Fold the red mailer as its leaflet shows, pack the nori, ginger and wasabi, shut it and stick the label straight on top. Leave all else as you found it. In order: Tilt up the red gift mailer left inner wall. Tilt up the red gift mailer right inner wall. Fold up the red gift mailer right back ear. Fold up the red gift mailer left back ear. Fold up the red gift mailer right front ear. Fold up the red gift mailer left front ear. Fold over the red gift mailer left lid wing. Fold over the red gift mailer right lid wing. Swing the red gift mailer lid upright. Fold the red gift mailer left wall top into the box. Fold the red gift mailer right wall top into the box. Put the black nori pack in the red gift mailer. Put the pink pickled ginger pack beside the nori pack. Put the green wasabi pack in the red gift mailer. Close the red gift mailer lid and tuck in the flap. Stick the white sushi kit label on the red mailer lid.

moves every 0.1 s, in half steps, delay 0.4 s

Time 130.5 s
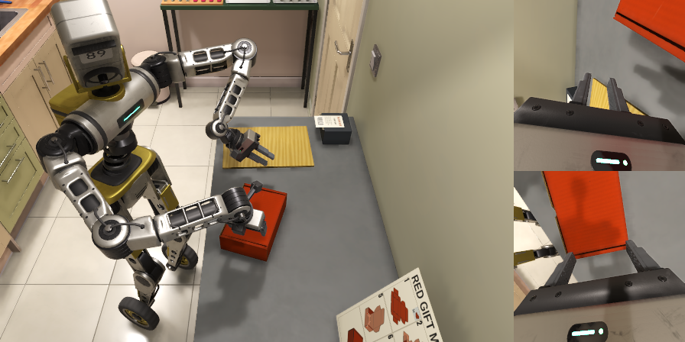C546 R494730417511594532595500470090e419683376 L513730492581559496442581505030e487665555

Re501500501 L554500586499490490500e455514562
L554500586500490492500
L556500585500490492497
L554500583500490492500
L554502583500490492500
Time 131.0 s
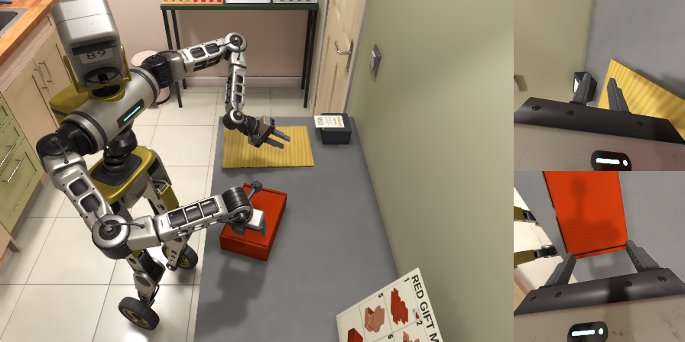C546 R494730417511594533595500470090e419683376 L528731515586551504449586499030e476670577

L554502586499490490500
L552500581499490490500
L530498549
L509500516
hold
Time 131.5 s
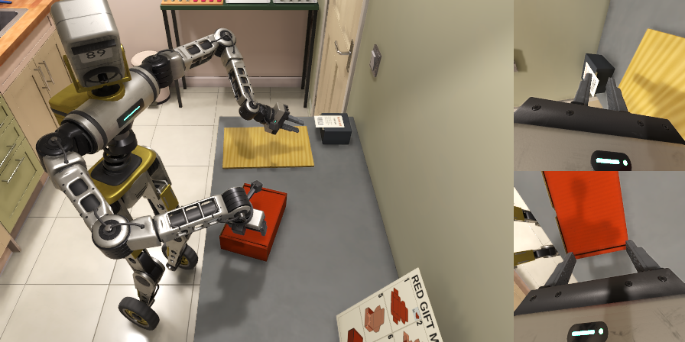C546 R494730417511594533595500470090e419683376 L543731539589544512456590495027e466672589

hold
hold
hold
L499498499
hold
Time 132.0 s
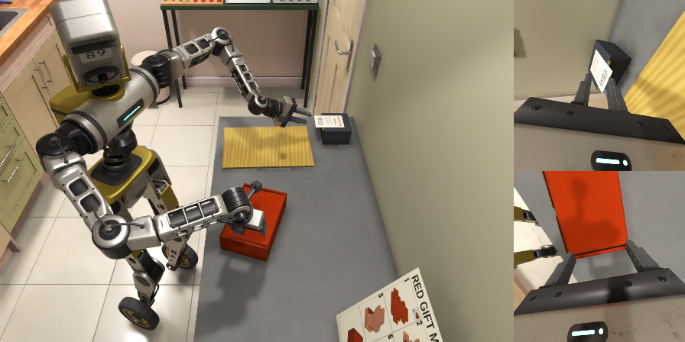C546 R494730417511594532595500470090e419683376 L550731550590540516460591492027e463673591

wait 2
L507514513503498486497
L516528526505498473500
L518534530505500468500
L516534532507500466500
L515534530507500466500
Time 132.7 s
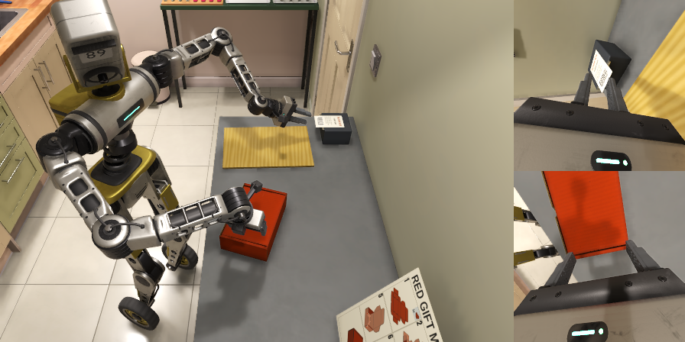C546 R494730417511594532595500470090e419683376 L550731550591539516462592492027e463673591

L518532527506500469500
L529524519503500477500
L538514511502500487500
L532506505500500494500
L520502503
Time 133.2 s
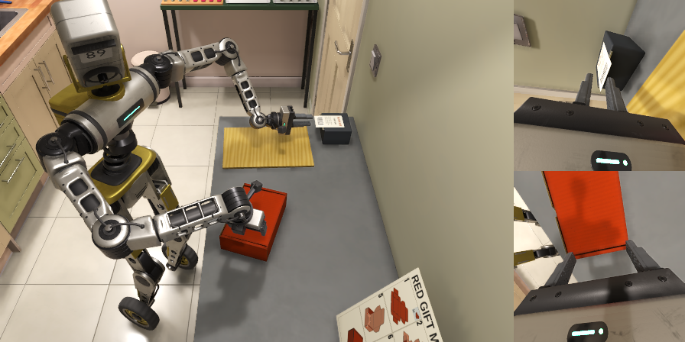C546 R494730417511594532595500470090e419683376 L554740558598509518491600498024e468680585

L510500502
L503500500
hold
L500500500500500500476
hold
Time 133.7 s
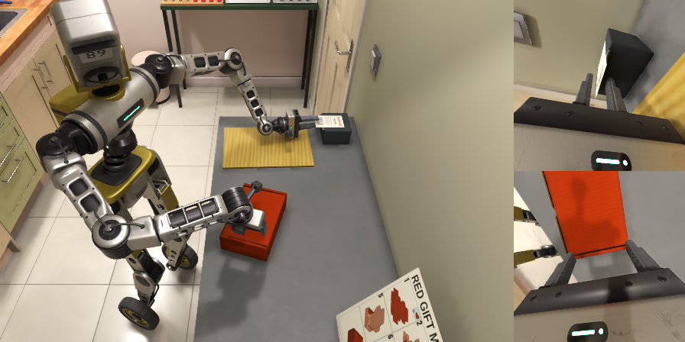C546 R494730417511594532595500470090e419683376 L562743561598500518500600500024e473686578

hold
hold
hold
hold
L486494500
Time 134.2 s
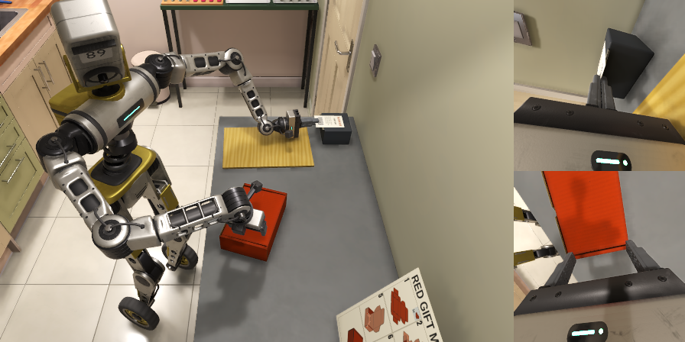C546 R494730417511594532595500470090e419683376 L562743561598500518500600500000e473686578

L469486499
L450474500
L441466496
L430456484
L423448468
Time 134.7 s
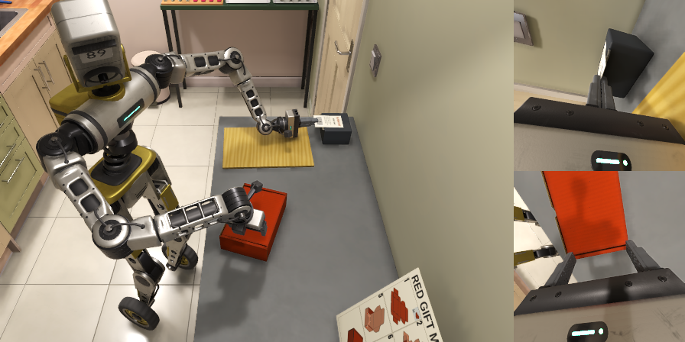C546 R494730417511594533595500470090e419683376 L560742561598500518500600500000e473685579

L428458447501502499500
L438476426501504501500e509500492
L447492410501506501500e529510472
L453498404500508500500e539520457
L453504404500508500500e537532454
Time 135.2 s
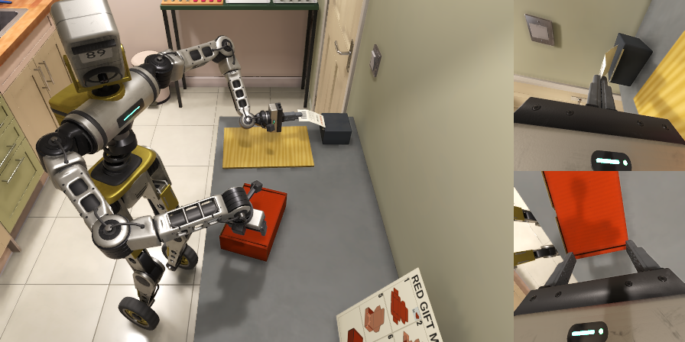C546 R494730417511594533595500470090e419683376 L542731556598500518500600499000e464680589

L454504403499508501500e532538453
L454504403500508503500e534538443
L456502401501508501500
L454502400500508500500
L453502401499508501500e519554433
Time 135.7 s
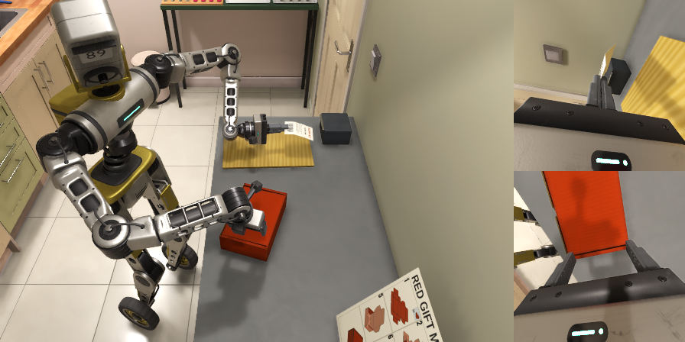C546 R494730417511594532595500470090e419683376 L528730531599501512499600500000e470683582

L454502403500508503500e504564438
L454502403501508501500e493572440
L454502403500508500500e485574437
L454502403499508501500e476576434
L454500403499508501500e466574433
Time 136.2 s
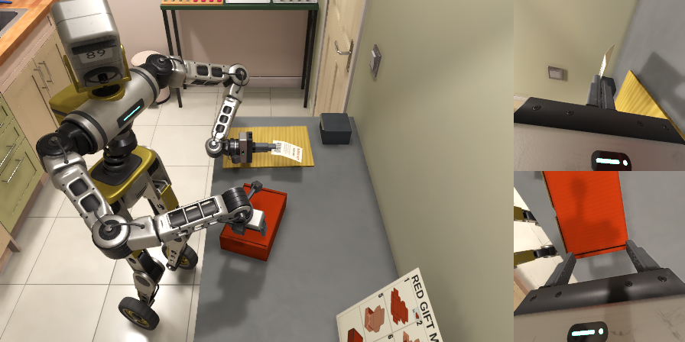C546 R494731417511594532595500470090e419683376 L515730504600503505497600500000e479695565

L454500403501508501500e459572431
L453502401501508501500e451566428
L452502403499508501500e442562428
L453502404499510501500e435556429
L454502403500510500500e430552429
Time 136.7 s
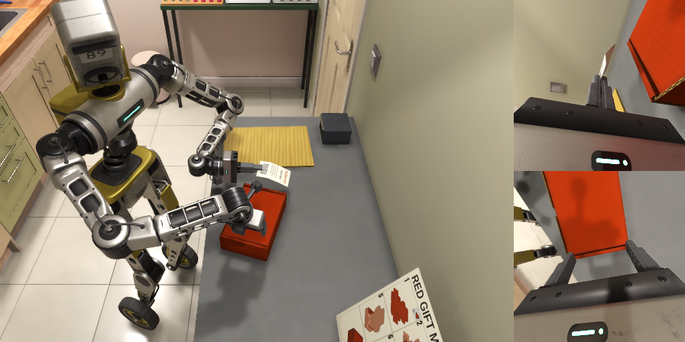C546 R494730417511594532595500470090e419683376 L503731477600505498495600500000e474715547

L454502403501508501500e426540425
L456502410500508503500e442520428
L472500444e471506455
L491500481
hold
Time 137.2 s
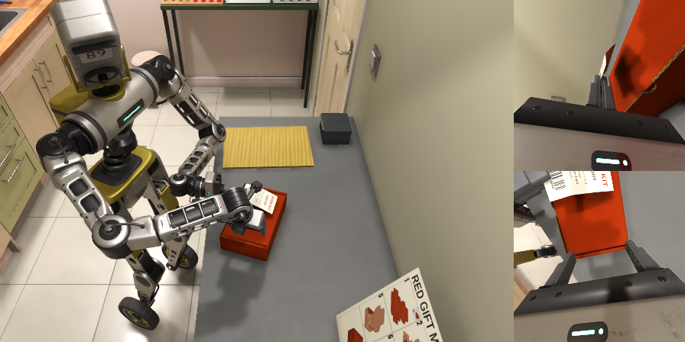C546 R494731417511594532595500470090e419683376 L491731450599506491494600501000e458732527

hold
hold
hold
hold
L501502501
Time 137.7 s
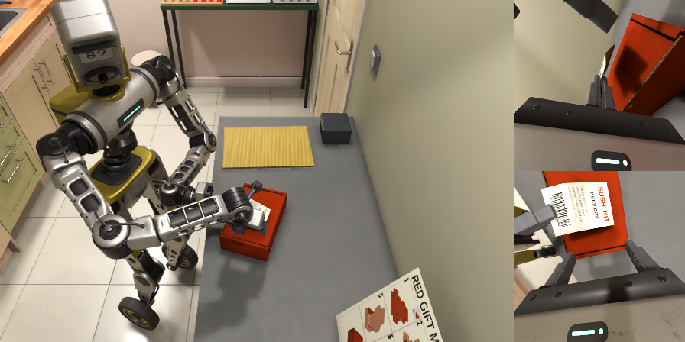C546 R494730417511594532595500470090e419683376 L486731440599507488493600501000e450735516

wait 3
R522510540500500500465 L501518499
R543518580500500500460 L503538500
R551522598499500501460e563502570 L506546503
R547524588499500501469e555500569 L504540502
R530540555500500500500 L501524499
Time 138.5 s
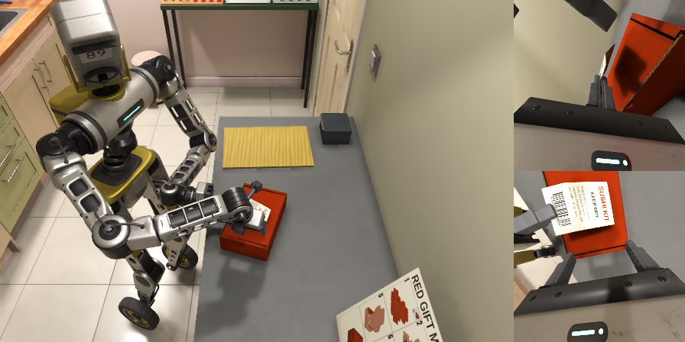C546 R494730417511594532595500470090e419683376 L486732441599507488493600501000e450734517

R509558519
R501552499503500503500
R500532497503500506500 L500500500
R500518500
hold
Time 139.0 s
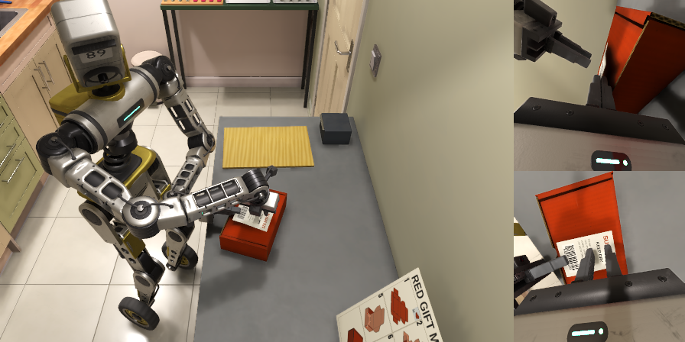C546 R504737437509594532595501470019e433685392 L487741441599507488493600501000e448736518

R501518499496500490500
R500518500493500481500
R499518499493500484500 L500494500499500499500
L500492500499500499512
L497490500
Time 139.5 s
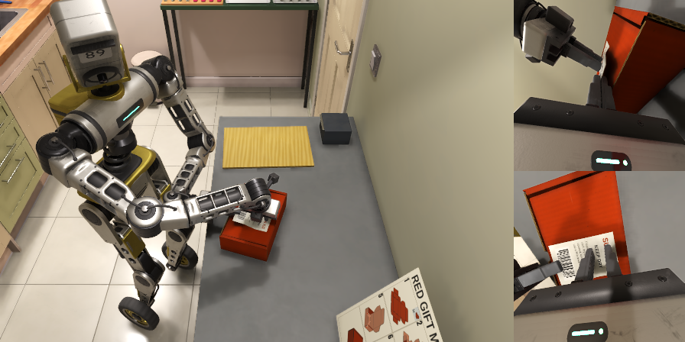C546 R504744437507594534595503470020e433688394 L487741441599508488492600501000e448736518

L493488504499502499500
R500514500500500500500 L480498511500514500500
R497512500 L473496521500526500500
R484490504501500507500 L482482542501532501500
R466468510504500513500 L498468559503532506500e547476607
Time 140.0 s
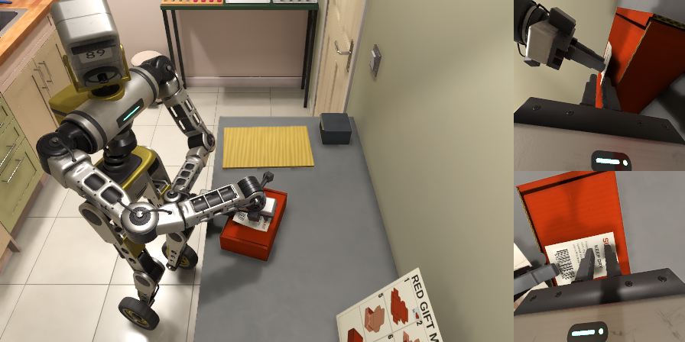C546 R504744437516594530595493470019e430689390 L487740441599507488493600501012e448736518

R444464520504500510500 L514470567507522516500e546468597
R432484521e471492461 L525476564511512526500e535466577
R452514513 L530482557513506531500e529466563
R483530505 L531484556515504533500
R499534501501500504500 L534486556516502532500
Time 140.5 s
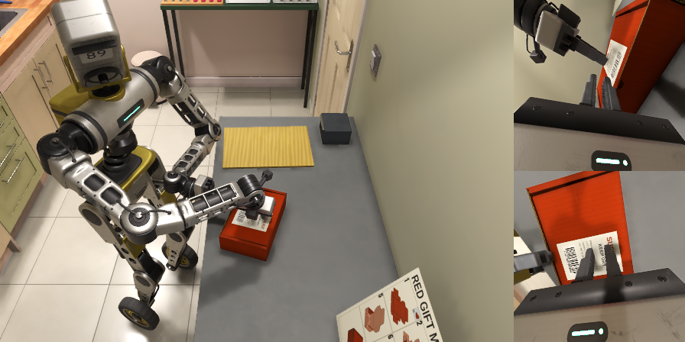C546 R501741438512594532595499470019e430688389 L482736449594510466491600504012e454734536

R501526499501500507500 L535486555516502532500
R500514500 L540486553515504533500
R500512500500500500500 L544486552516504534521
R499514499497500491500 L541486552516504534500
R499506499495500483506 L531488556515504533540
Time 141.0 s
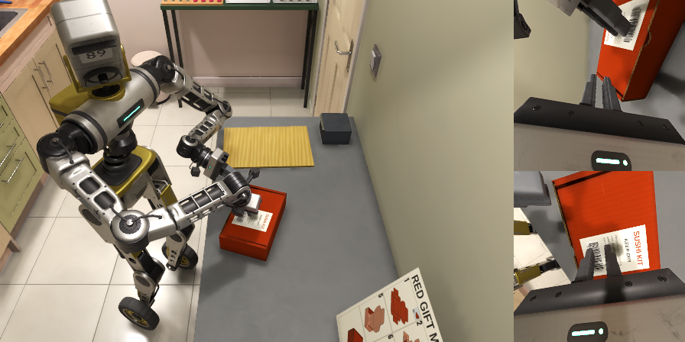C546 R491744441509594533595501470019e426689384 L490731466584539463465592517012e463724555

R496474490497500494500 L521488560515504533537
R495440474503500509522 L513488560516502532500
R491430447503500509500 L505490537511502520500
R485446420501500504522
R483458409
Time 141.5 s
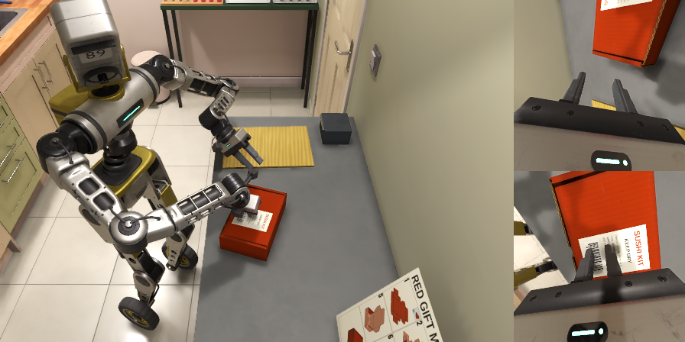C546 R492744441514594531595495470025e424690383 L500726481566567467440574531060e469709568

R483458409500500500521e460472461 L499502499
R484458410
R484462416
R489478447
hold
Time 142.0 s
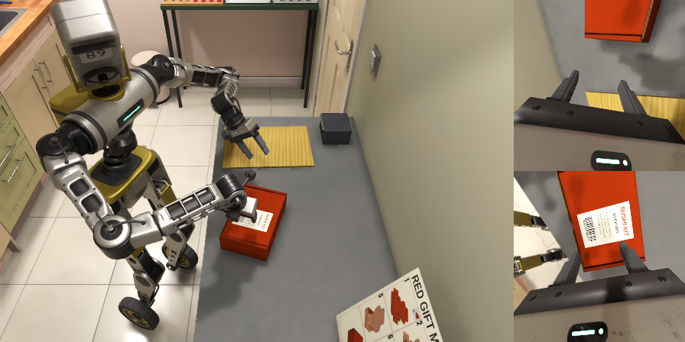C546 R489730425510594533595500470069e419683375 L502724489555579472430562537070e470702573

hold
R501500501
L500500500
hold
hold
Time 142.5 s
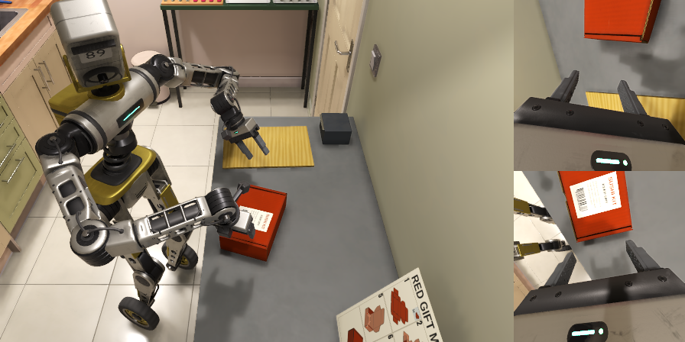C546 R485722409510594533595500470090e411679369 L502724489555579472430562537070e470702574

R503500500
hold
hold
hold
hold
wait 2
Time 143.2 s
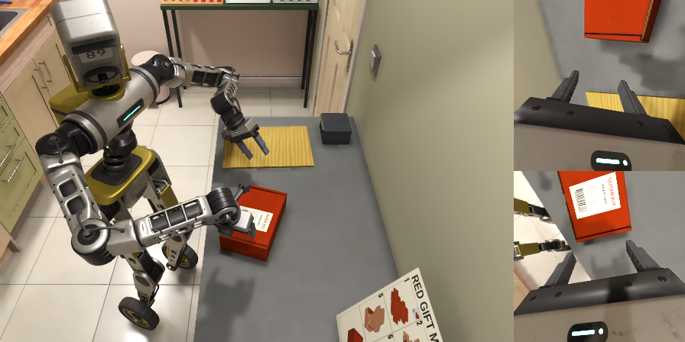C546 R486722409510594533595500470090e412679370 L502725489555579472430562537070e470702574

hold
hold
hold
hold
hold
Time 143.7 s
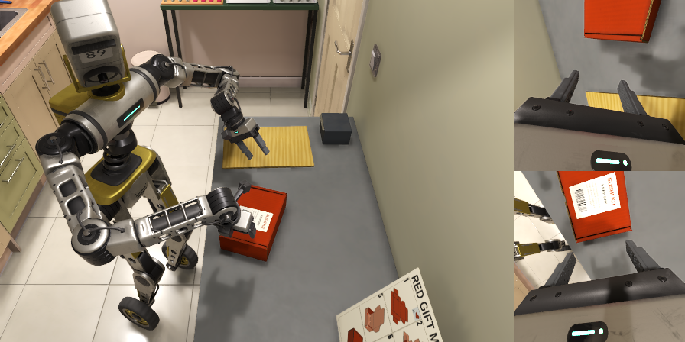C546 R486722409510594532595500470090e412679370 L502725489555579472430562537070e470702574

hold
hold
hold
hold
hold
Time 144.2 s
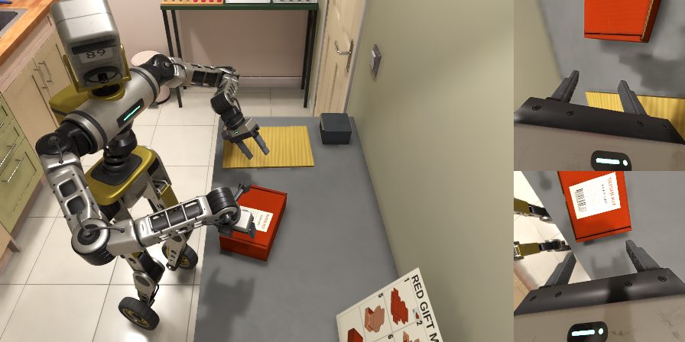C546 R486722409510594532595500470090e412679370 L502725489555579472430562537070e470702574

done
